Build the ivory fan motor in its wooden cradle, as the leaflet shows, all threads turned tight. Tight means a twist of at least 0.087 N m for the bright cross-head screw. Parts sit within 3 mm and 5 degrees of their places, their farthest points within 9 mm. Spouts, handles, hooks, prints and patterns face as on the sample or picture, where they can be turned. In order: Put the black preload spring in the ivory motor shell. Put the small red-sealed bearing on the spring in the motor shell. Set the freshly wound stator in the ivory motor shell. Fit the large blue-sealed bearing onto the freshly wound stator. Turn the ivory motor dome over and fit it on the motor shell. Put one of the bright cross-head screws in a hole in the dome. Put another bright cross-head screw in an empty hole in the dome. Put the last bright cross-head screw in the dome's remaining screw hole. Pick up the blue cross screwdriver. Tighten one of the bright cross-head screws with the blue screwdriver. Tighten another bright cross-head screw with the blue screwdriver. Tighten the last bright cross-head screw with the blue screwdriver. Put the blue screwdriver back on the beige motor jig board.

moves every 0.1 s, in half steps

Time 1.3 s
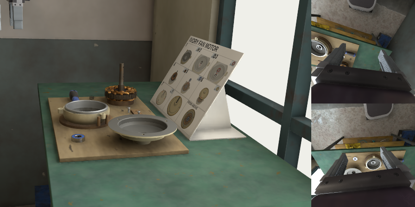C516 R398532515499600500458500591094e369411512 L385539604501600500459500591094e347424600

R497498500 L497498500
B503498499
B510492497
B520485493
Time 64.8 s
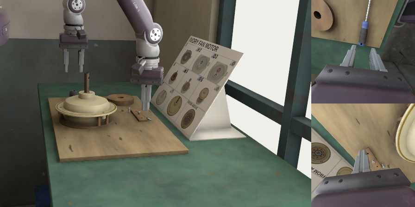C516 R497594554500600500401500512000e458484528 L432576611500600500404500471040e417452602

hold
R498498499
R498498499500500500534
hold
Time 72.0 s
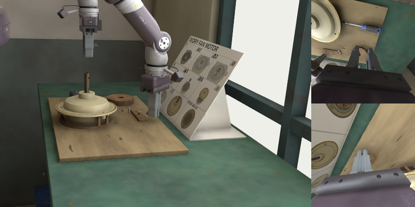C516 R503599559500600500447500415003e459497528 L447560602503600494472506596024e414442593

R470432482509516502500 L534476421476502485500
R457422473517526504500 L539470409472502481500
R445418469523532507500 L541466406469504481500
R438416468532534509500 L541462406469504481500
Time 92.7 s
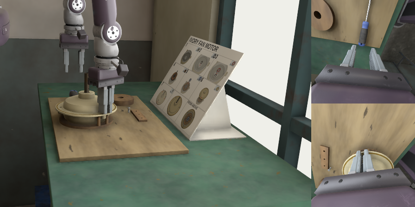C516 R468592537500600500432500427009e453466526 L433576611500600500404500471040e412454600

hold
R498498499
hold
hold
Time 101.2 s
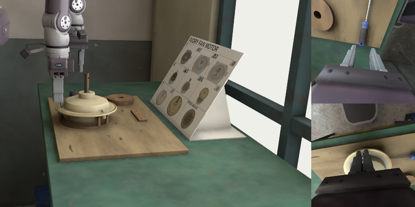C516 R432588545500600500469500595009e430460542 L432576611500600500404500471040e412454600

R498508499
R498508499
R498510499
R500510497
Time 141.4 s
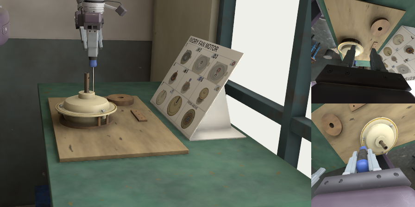C516 R454556571500600500508500400027e426448531 L450555610521589461595490529042e399455602

hold
hold
R504502498500502500500
R510508498500504500500
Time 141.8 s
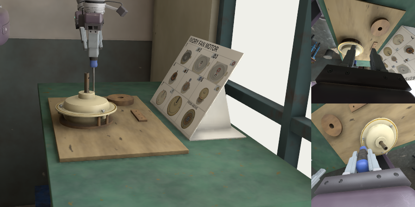C516 R455557571500600500507500400027e426448531 L450555610521589461595490529042e399455602

R510512498500506500500
R504512498500512500500
R500508497500530500500
R498504499500552500500
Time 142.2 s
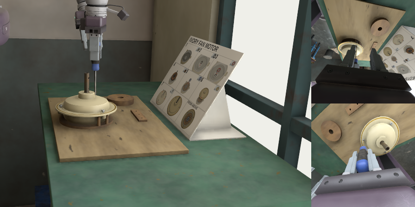C516 R456559571500600500490500401027e428450532 L450555610521589461595490529042e399455602

R500502497500582500500
R503502497500606500500
R503502497500618500500
R503502497500622500500
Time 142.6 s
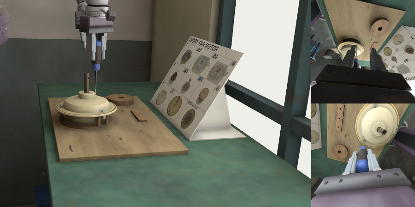C516 R456559571500600500423500436027e428451532 L450555610521589461595490529042e399455602

R502502494500622500500
R501502493500622500500
R501502493500622500500
R500502494499620502500
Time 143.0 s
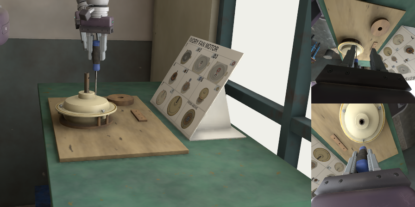C516 R457559571500600500402500520027e428450532 L450555610521589461595490529042e399455602

R498502493499620502500
R498502493500622500500
R497502495500622500500
R497502495500622503500
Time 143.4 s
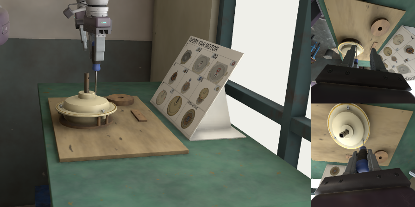C516 R457559570501600500454501589027e428450532 L450555610521589461595490529042e399455602

R497502495500620503500
R495502496502622501500
R495502496502622501500
R494502498502622501500
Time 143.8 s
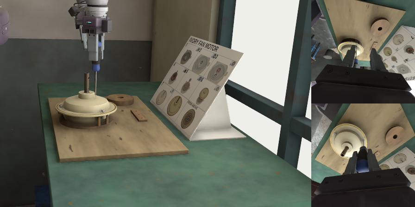C516 R456559570500600500541500591027e428450532 L450555610521589461595490529042e399455602

R494502498502620501500
R496502499502620501500
R496502499502622501500
R496502499502618501500
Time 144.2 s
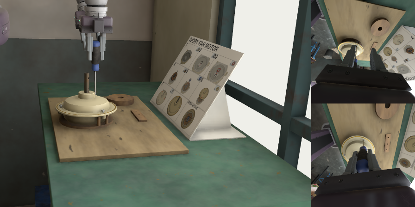C516 R456560570500600499597500525027e428450532 L450555610521589461595490529042e399455602

R496502499502596501500
R498502499502570501500
R498496499500538500500
R497488497500510500500
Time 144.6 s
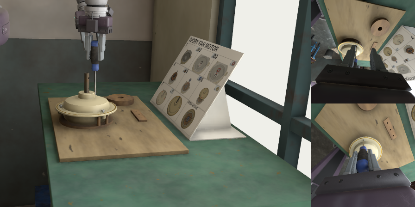C516 R456559570500600499599500483027e428450532 L450555610521589461595490529042e399455602

R498486496501478498500
R497490495500452500500
R500494494500424500500
R501496496500402500500
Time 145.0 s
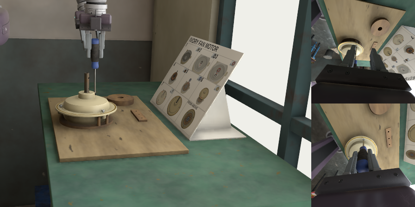C516 R456558570500600500597500526027e427449531 L450555610521589461595490529042e399455602

R501498496500392500500
R500498497500390500500
R500496497500388500500
R500496497501388498500
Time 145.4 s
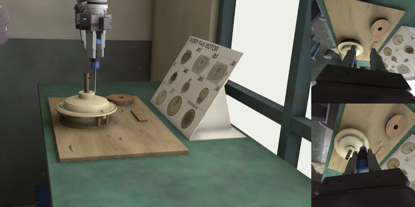C516 R456557570500600500547500588027e428449531 L450555610521589461595490529042e399455602

R501496498501390498500
R500498500500390500500
R500498500500390500500
R498498499500388500500
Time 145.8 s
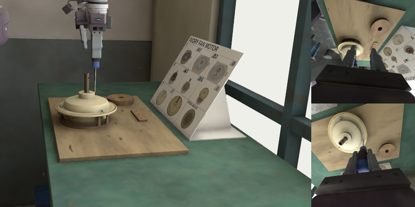C516 R456557570500600500467500595027e428449531 L450555610521589461595490529042e399455602

R498498499498388499500
R497496500500388497500
R497496500501388498500
R496498499500390500500
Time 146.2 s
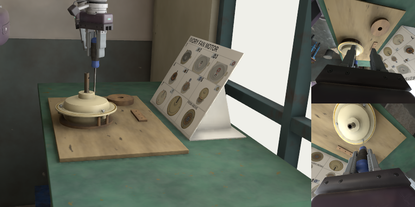C516 R456557570500600500408500540027e427448531 L450555610521589461595490529042e399455602

R496498499500390500500
R494498500500388500500
R494498500501388498500
R496496499500388497500
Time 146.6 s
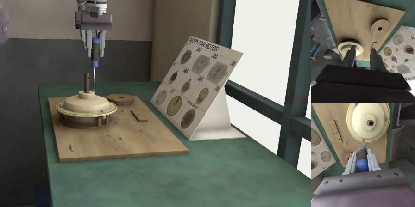C516 R455557571500600500408500460027e427449531 L450555610521589461595490529042e399455602

R494496498500388497500
R494496498500388500500
R494498498500388500500
R495498496500392500500
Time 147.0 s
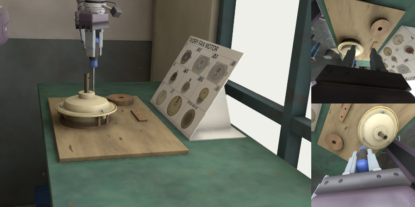C516 R454557571500600500468500405027e427448531 L450555610521589461595490529042e399455602

R495498496501412498500
R497496497501436498500
R497496497500466500500
R497498497500488500500
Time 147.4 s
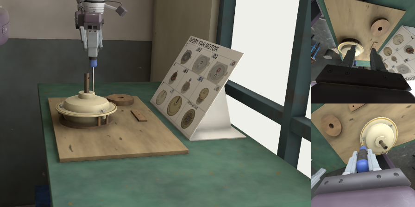C516 R454557571500600500507500400027e426448531 L450555610521589461595490529042e399455602

hold
R500498497
hold
R505502497500502500500
R510508498500504500500
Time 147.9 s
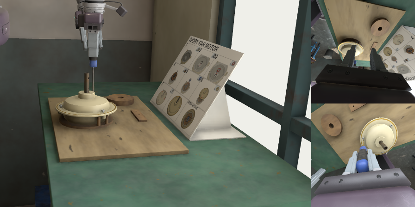C516 R455557571500600500507500400027e427448531 L450555610521589461595490529042e399455602

R508510499500506500500
R503512500500512500500
R500510497500530500500
R500506497501552498500
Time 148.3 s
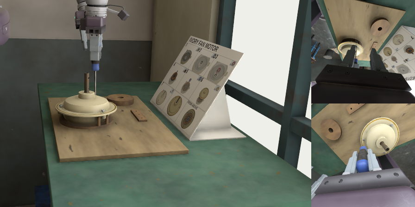C516 R456560571500600500495500400027e428450532 L450555610521589461595490529042e399455602

R500502497500582500500
R503502497500608500500
R503502497500618500500
R504502495500620500500
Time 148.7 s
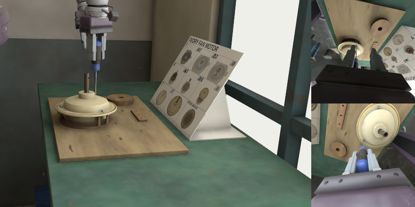C516 R456560571500600500430500428027e428450532 L450555610521589461595490529042e399455602

R502502494500622500500
R501502493500620500500
R501502493500620500500
R500502494499622502500
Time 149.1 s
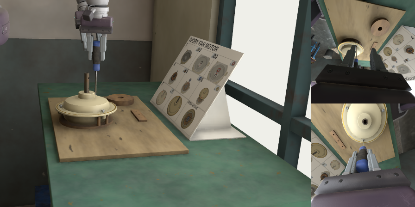C516 R457560571500600501400500509027e429450532 L450555610521589461595490529042e399455602

R498502493499622502500
R498502493500620500500
R498502493500620500500
R497502495500622503500
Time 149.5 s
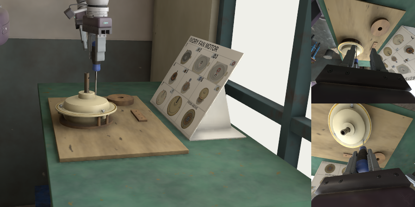C516 R457560570501600500444500583027e428450532 L450555610521589461595490529042e399455602

R497502495500622503500
R495502496502622501500
R494502495500622500500
R494502498502620501500
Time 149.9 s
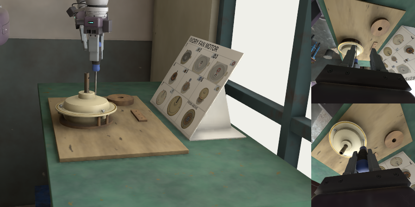C516 R456560570501600500530500595027e428450532 L450555610521589461595490529042e399455602

R494502498502620501500
R496502499502620501500
R496502499502622501500
R496502499502618501500
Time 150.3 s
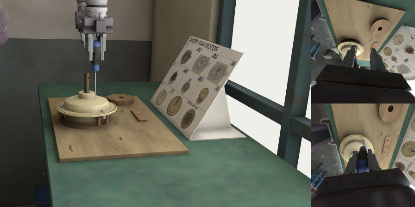C516 R456560570500600499593500536027e428450532 L450555610521589461595490529042e399455602

R498502499502596501500
R498502499502570501500
R497494497501538498500
R497488497501510498500
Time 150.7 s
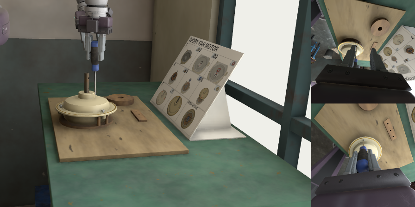C516 R456560570500600500599500484027e428450532 L450555610521589461595490529042e399455602

R500486497500480500500
R500490494500454500500
R500494494500424500500
R498496496500402500500
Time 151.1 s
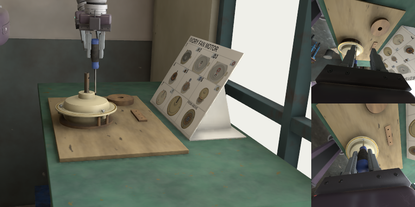C516 R456558570500600500599500517027e428449531 L450555610521589461595490529042e399455602

R500498497500390500500
R500498497500390500500
R501498496500388500500
R500496497501388498500
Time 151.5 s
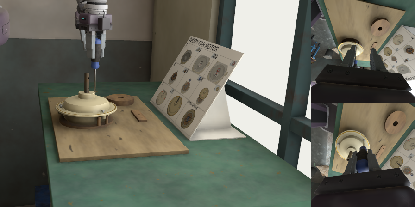C516 R456558570500600500555500583027e428449531 L450555610521589461595490529042e399455602

R501496498501390498500
R500498500500390500500
R500498500498388499500
R498498499498388499500
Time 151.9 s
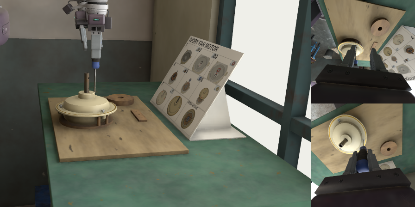C516 R456557570500600500476500597027e428449531 L450555610521589461595490529042e399455602

R497496500500390500500
R497496500500388500500
R497498500501388498500
R497498500501390498500
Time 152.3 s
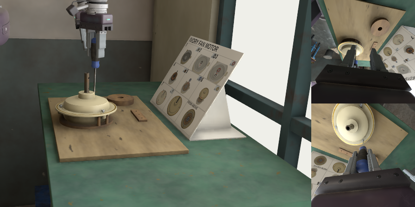C516 R456557570500600500412500548027e428449531 L450555610521589461595490529042e399455602

R496496499500390500500
R496496499500388500500
R494498500500388500500
R494498500501388498500
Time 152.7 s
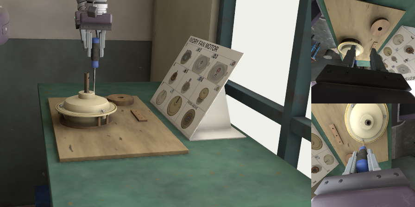C516 R455557571499600500405499469027e427449531 L450555610521589461595490529042e399455602

R496498499501388498500
R495496496500388497500
R494496495500390497500
R493498496500392500500
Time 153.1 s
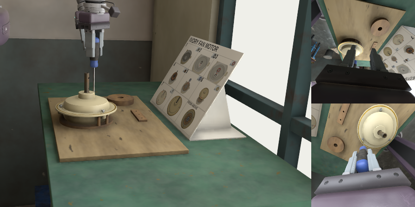C516 R455557571500600500459500409027e427448531 L450555610521589461595490529042e399455602

R494498498500412500500
R497498497500436500500
R498498496500466500500
R500498497500488500500
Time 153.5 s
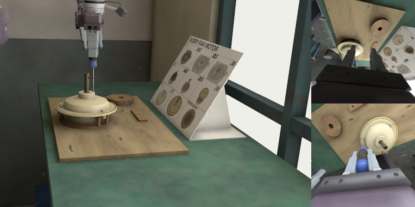C516 R454557571500600500507500400027e426448531 L450555610521589461595490529042e399455602

hold
hold
R504502498501502498500
R510506498501504498500
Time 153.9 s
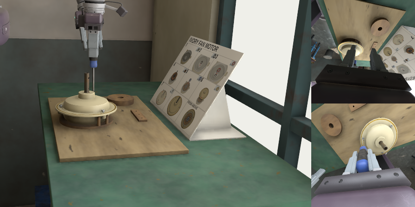C516 R455557571500600500507500400027e427448531 L450555610521589461595490529042e399455602

R507510498500506500500
R501512498500512500500
R500510497500530500500
R500504497502552501500
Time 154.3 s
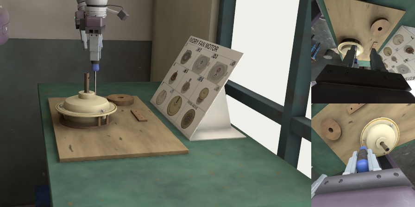C516 R456560571500600500496500400027e428450532 L450555610521589461595490529042e399455602

R501502498500582500500
R503502497500606500500
R503502497500620500500
R502502494500620500500
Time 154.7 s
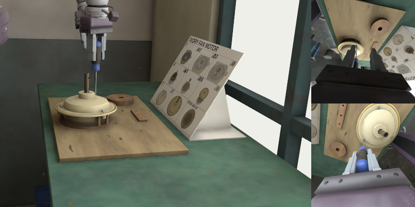C516 R456560571500600500430500428027e428450532 L450555610521589461595490529042e399455602

R502502494500620500500
R502502494500622500500
R501502493500622500500
R500502494500620500500
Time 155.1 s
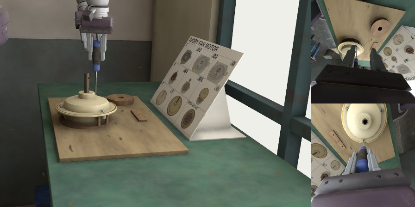C516 R457560571500600501400500509027e429450532 L450555610521589461595490529042e399455602

R500502494499620502500
R498502493499622502500
R498502493500620500500
R495502493500620500500
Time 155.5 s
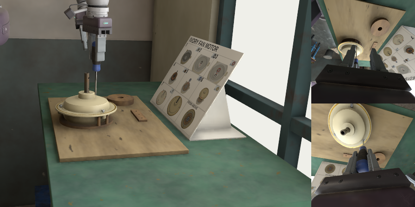C516 R457560570500600500444500583027e429450532 L450555610521589461595490529042e399455602

R495502493502620501500
R497502495500622503500
R495502496500622503500
R495502496500618503500
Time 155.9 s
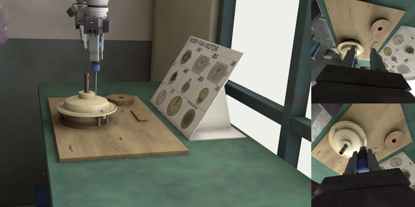C516 R457560570500600500529500596027e428450532 L450555610521589461595490529042e399455602

R500498497500474500500
hold
hold
hold
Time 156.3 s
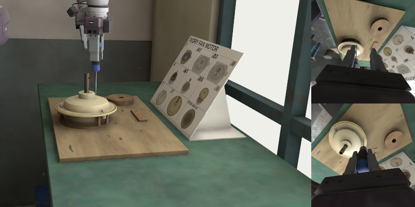C516 R457560570500600500519500598027e429450532 L450555610521589461595490529042e399455602

hold
R498500496501506498500
R498502496501512498500
R498502496500522500500
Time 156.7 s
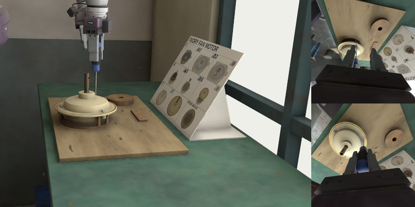C516 R457560570500600500525500597027e428450532 L450555610521589461595490529042e399455602

R500502497500528500500
R500502497500524500500
R500502497500518500500
hold
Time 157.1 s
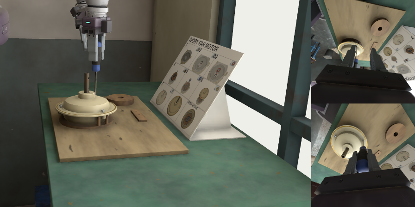C516 R457560570500600500539500592027e429450532 L450555610521589461595490529042e399455602

hold
R498498496498492499500
R500490497498480499500
R500478497500472500500
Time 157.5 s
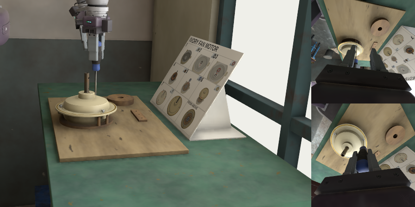C516 R457559570500600499530500595027e428450532 L450555610521589461595490529042e399455602

R500464494500466500500
R501454493501442498500
R502448491500414500500
R505446488498400499500
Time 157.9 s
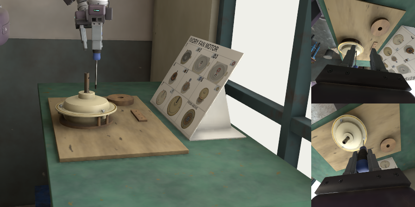C516 R457549569500600500480500598027e426444528 L450555610521589461595490529042e399455602

R506444487498394499500
R509446484500394500500
R510450477500392500500
R512458468498392499500
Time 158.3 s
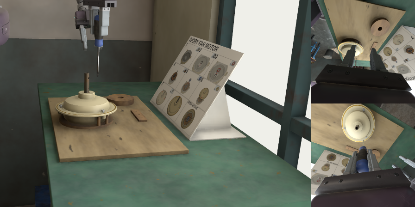C516 R460538565500600501416500555027e424438522 L450555610521589461595490529042e399455602

R513466461498392499500
R515484455498392499500
R514504454498394499500
R512518452498394499500
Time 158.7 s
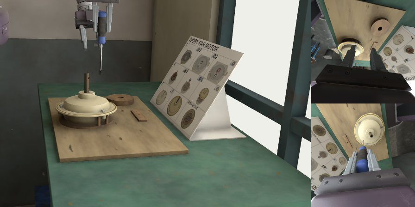C516 R463537556500600500402500479027e424435517 L450555610521589461595490529042e399455602

R511528454500392500500
R508536457500392500500
R505540460500394497500
R503542463500394497500
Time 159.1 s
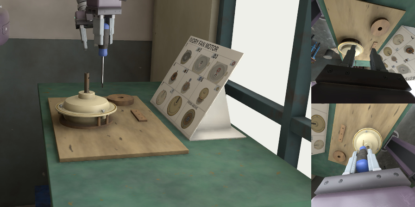C516 R465545547500600500447500415027e428437515 L450555610521589461595490529042e399455602

R502540464498392499500
R500540463498394499500
R496540465500402500500
R497530473501424498500
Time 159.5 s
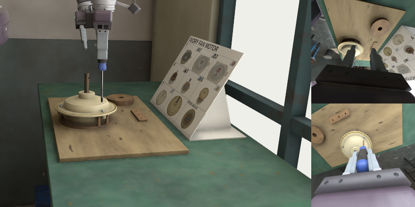C516 R465554540499600499518500402027e431440514 L450555610521589461595490529042e399455602

R496518480500448500500
R498506490500472500500
hold
hold
